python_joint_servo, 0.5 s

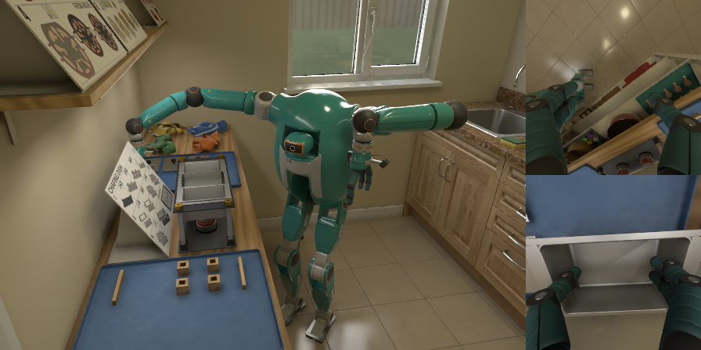R joints 81 85 -94 58 -66 71 122, 461 -615 43, 1 1 -100, 72 69 1, 98, tips 0 -56 147, 12 59 146, -12 60 147. L joints 99 99 -75 121 -71 90 46, 359 342 204, 1 1 -100, 100 1 1, 100, tips 0 59 145, 12 -58 147, -12 -58 147. Torso joints 476. Base. Camera 1388 708 775, -73 -52 -43, -58 82 -1
right.servo_j([1.411, 1.487, -1.638, 1.012, -1.159, 1.245, 2.133])
right.gripper.move(0.098)
right.move_thumb(0.000, -0.056, 0.147)
right.move_index(0.012, 0.059, 0.146)
right.move_middle(-0.012, 0.060, 0.147)
left.servo_j([1.724, 1.723, -1.316, 2.119, -1.239, 1.571, 0.794])
left.gripper.move(0.100)
left.move_thumb(0.000, 0.059, 0.145)
left.move_index(0.012, -0.058, 0.147)
left.move_middle(-0.012, -0.058, 0.147)
torso.move(0.476)
base.move(0.000, 0.000, 0.000)

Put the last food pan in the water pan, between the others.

right.servo_j([1.434, 1.502, -1.633, 1.023, -1.168, 1.271, 2.140])
right.gripper.move(0.126)
right.move_thumb(0.000, -0.070, 0.144)
right.move_index(0.012, 0.073, 0.142)
right.move_middle(-0.012, 0.073, 0.143)
left.servo_j([1.724, 1.725, -1.317, 2.120, -1.239, 1.570, 0.793])
left.move_index(0.012, -0.058, 0.146)
left.move_middle(-0.012, -0.058, 0.146)
